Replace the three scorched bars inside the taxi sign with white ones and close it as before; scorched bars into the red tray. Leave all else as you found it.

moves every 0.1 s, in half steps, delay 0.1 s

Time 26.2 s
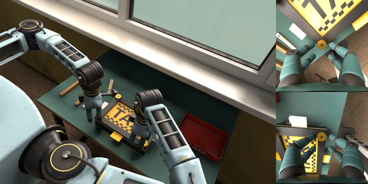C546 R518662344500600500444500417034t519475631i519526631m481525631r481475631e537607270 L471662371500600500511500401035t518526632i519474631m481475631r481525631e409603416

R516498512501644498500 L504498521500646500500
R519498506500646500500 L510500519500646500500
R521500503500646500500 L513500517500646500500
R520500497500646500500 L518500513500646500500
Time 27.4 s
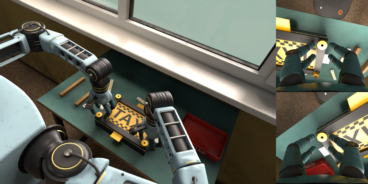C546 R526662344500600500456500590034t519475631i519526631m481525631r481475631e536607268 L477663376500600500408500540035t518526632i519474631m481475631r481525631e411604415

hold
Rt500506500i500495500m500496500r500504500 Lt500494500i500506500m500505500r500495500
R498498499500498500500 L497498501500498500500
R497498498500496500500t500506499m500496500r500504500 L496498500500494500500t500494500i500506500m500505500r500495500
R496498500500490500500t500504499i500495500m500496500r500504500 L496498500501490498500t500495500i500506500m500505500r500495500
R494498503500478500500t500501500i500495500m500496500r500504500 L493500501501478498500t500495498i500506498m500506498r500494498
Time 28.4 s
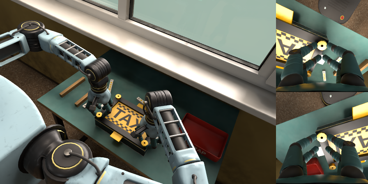C546 R525662345500600500429500571021t519481631i519518631m481514630r481486630e537607270 L476663377500600500400500508019t518517631i519482631m481494626r481506626e410604416

R475498507500354500500t499528485i500461474m500475482r500525482 L476496489500354500500t501480492i500530485m500515493r500486493
R474496501500354500500t500525487i500464477m500479486r500521486 L478496485500354500500i500529485m500514493
R474496497500354500500t500523489i500465480m500481488r500519488 L483498481498354499500t500481492i500529486r500487493
R475496491500356500500i500466481m500482489r500518489 L487498479498354499500t500482493i500527487m500512494r500488494
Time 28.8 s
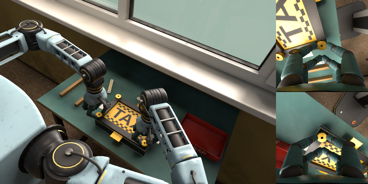C546 R521662346500600500400500491018t518483630i519518631m481505625r481495625e538608272 L472663375500600500430500429019t519517630i519482631m481495626r481506626e408604417

R477496487500356500500t500522490i500467481 L492498477500354500500t500484494i500525489m500510495r500490495
R480498482500354500500t500521490i500468482m500483490r500517490e498492492 L498498476500354500500t500485494i500523490m500509496r500491496
R484498479500354500500r500516490 L502498476500354500500t500486495i500522491m500507497r500493497
R490496478500354500500t500521491i500469483m500484491 L506498478500354500500i500521491m500506497r500494497
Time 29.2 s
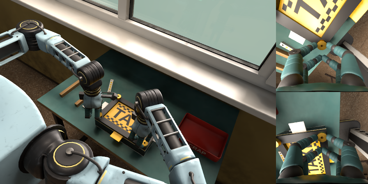C546 R518662344500600500444500417018t519483630i519518631m481505626r481495626e537608271 L471663372500600500511500401019t519517631i519482631m481494626r481506626e409604416

R495496476499354502500 L511498481500354500500t500487496i500520492m500505498r500495498
R499496477499354502500t500520491r500516491 L513498485501354498500t500488496i500519493m500504498r500496498
R506496478500354500500r500515491 L518498489501354498500t500489496i500518493m500503498
R509498480500354500500i500470484m500485491 L518498492501356498500t500490496i500516494m500502499r500498499
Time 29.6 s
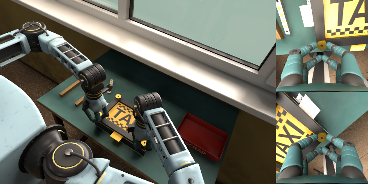C546 R517662341500600500529500404018t519483630i519518631m481506626r481495626e536607267 L473662368500600500584500446019t519517631i519482631m481494627r481506627e412604414

R514498483500356500500 L520498497500356500500t500491497i500514495m500501500r500499500
R517496487500356500500 L520498502500354500500r500500501
R518496492500354500500 L518498508500354500500t500490497i500515494r500499499
R520496497500354500500 L516498512501354498500i500515495
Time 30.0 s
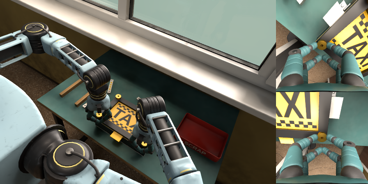C546 R520662338500600500592500461018t519483630i519518631m481506626r481495626e534606263 L477662368499600500595501531020t518518631i519482631m481493627r481507627e415604412

R520498502500354500500 L512498516501354498500t500491497i500514495m500501499r500499499
R519498506500354500500 L508498518501354498500i500513495m500500499r500500501
R516496512500354500500 L503498520500354500500
R514496515500354500500 L499498522500354500500t500490497i500514495m500501500r500498500
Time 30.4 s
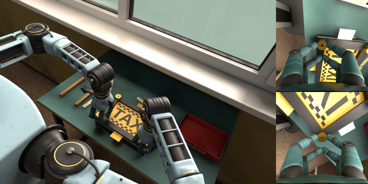C546 R524662338500600500588500547018t519483630i519518631m481506626r481495626e534606262 L480662370500600500536500593020t518518631i519482631m481493627r481507627e416604412

R510496519500354500500 L494498522500354500500t500489496i500515494m500503499r500497498
R505498519500362500500 L489498519501362498500r500496498
R501498514500404500500e509498517 L490498513501404498500r500498498e490490506
R499496506500450500500 L494498506500450500500i500515495m500502499r500498499
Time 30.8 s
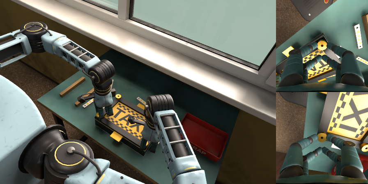C546 R526662341500600500520500598018t519483630i519518631m481506626r481495626e535607265 L479662374500600500452500588020t518518631i519482631m481493627r481507627e414604413

R499496502
Lt500488496i500517493m500504498r500496498
hold
Rt500515494i500477489m500489494r500511494 Lt500491497i500513495m500503499r500497499
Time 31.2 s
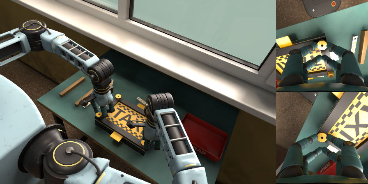C546 R526662342500600500498500600018t519483630i519518631m481506626r481495626e536607266 L479662375500600500434500575020t518518631i519482631m481494627r481507627e413602414

R498496499500504500500t500505498i500492497m500496498r500504498 L498498499500502500500t500497499i500504499m500501500r500499500
R498496499500506500500t500499500i500501500m500501500r500499500 L498496499500506500500t500501500i500499500m500499500r500501500
R498496499500510500500t500497500i500503500m500503500r500497500 L499496497500510500500t500503500i500497500m500496500r500503500
R498494496500522500500t500496500i500505500m500505500r500495500 L500496496500522500500t500505500i500495500m500494500r500505500
R494496490500560500500t500493500i500507500m500512503r500488503 L501496489500560500500t500507500i500493500m500487503r500513503
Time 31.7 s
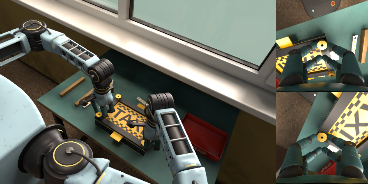C546 R526662342500600500501500600023t519480630i519520631m481508626r481493626e536606266 L479662375500600500436500577024t518520631i519480631m481492627r481508627e413602414

R491498483500602500500i500504500m500514504r500486504 L504498484500602500500t500505500i500495500m500487503r500513503
R487498479500632500500t500498501m500512504r500488504 L503498479500632500500t500502500m500489503r500511503
R484498479500642500500m500508502r500492502 L499498477500642500500m500493502r500507501
R482498483500646500500m500505501r500495501 L494498478498646499500t500499500
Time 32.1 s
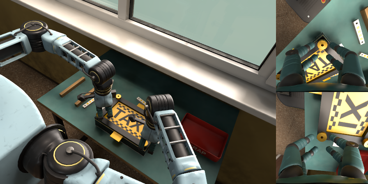C546 R526662340500600500550500587035t519474631i519525631m481520630r481480630e535606264 L480662373500600500482500598036t518526631i519474631m481479630r481521630e415603412

R477498487500646500500 L490500478498646499500m500497501r500503501
R476498493501646498500 L486500480500646500500
R473500499499646497500t500499500 L480500482501646498500
R475500504500646500500r500499500 L477498487501646498500
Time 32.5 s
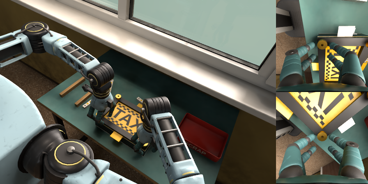C546 R522661337500600500599500516034t519475631i519525631m481525631r481476631e534605262 L479662369500600500565500576035t518526631i519474631m481475631r481525631e416603412

R474498508500646500500 L474498492500646500500
R479498513500646500500 L476498498500644500500
R482498515500646500500 L476500502500644500500
R486500520500646500500 L477500508500646500500
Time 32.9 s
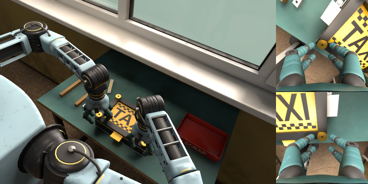C546 R518662338500600500575500433035t519474631i519525631m481525631r481475631e535606264 L475662367500600500600500498035t518526631i519474631m481475631r481526631e414603413

R490498522501646498500 L477500512500646500500
R496498523501646498500 L480498514500646500500
R502498522501646498500e511496525 L485498519500644500500
R507500520500646500500e509490524 L490498522500646500500
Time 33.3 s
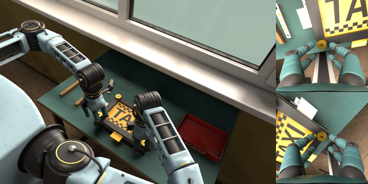C546 R517662342500600500495500400035t519474631i519525631m481525631r481475631e536608268 L472662369500600500561500421035t518526631i519474631m481475631r481526631e411603415

R510498519500646500500 L494500522500646500500
R513498514500644500500 L499500522500646500500
R516498512500644500500 L504500521500646500500
R519498506501646498500 L510498519500646500500
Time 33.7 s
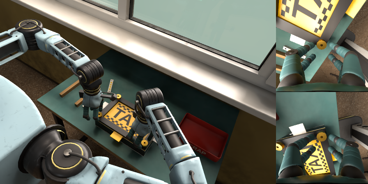C546 R519662346500600500420500441035t519474631i519525631m481525631r481475631e538607271 L471662373500600500477500403035t518526631i519474631m481475631r481526631e408604417

R521500503499646497500 L513498517500646500500
R521500496498646499500 L518500513501644498500
R518502492500646500500 L518502508501646498500
R517502487501646498500 L520502502501646498500
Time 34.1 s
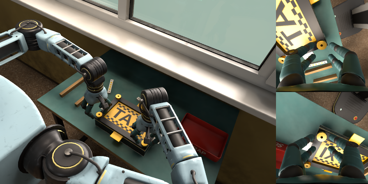C546 R523662346500600500403500525035t519474631i519525631m481525631r481475631e538608272 L473662376500600500410500456035t518526631i519474631m481475631r481526631e408604417

R513502485501638498500 L519502499500638500500
R509500489500596500500 L513502498500596500500
R501498494500548500500
L499500497501516498500
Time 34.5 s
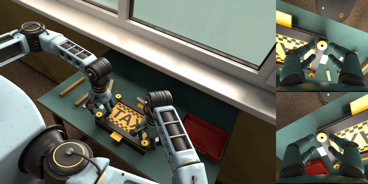C546 R526662344500600500451500587035t519474631i519525631m481525631r481475631e537608269 L477662376500600500406500534035t518526631i519474631m481475631r481526631e411605415

hold
hold
R498500499500498500500t500505500i500496500m500496500r500504500 L497498501500498500500t500495500i500505500m500505500r500494500
R498500499500494500500 L497498501500494500500
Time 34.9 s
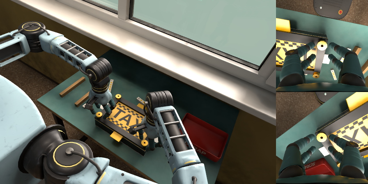C546 R526662344500600500457500590035t519474631i519525631m481525631r481475631e537607268 L477662376500600500409500541035t518526631i519474631m481475631r481526631e411605415

R497500501500490500500t500505500i500496500m500496500r500504500 L497498501500488500500t500495500i500505500m500506500r500494500
R496498502500478500500t500505500i500496500m500496500r500504500 L493500501500478500500t500495500i500505500m500505500r500495500
R492498507500440500500t500505500i500496500m500496500r500504500 L487500502500440500500i500505500m500504500
R486498513500398500500t500501499i500496500m500496500r500504500e507496516 L481500501500398500500t500491497i500513496m500513495r500486495
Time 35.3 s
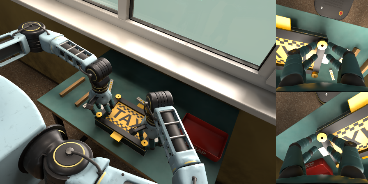C546 R526662344500600500451500587024t519480631i519521631m481521631r481479631e537608269 L477662376500600500406500534024t518520631i519480631m481481631r481519631e411605415

R480498514500368500500t499507497i500490497m500491497r500509497 L476498498500368500500t500482492i500527487m500526487r500473486
R477498512500356500500t499522490i500469485m500471486r500528486 L475498495500356500500t500478489i500532482m500529483r500470482
R475498507500354500500t500533482i500457470m500460471r500540472 L476498489500354500500t501482492i500527486m500516491r500484491
R474498501500354500500i500458470m500468476r500532476 L478498485500354500500t501485493i500524488m500511494r500489494
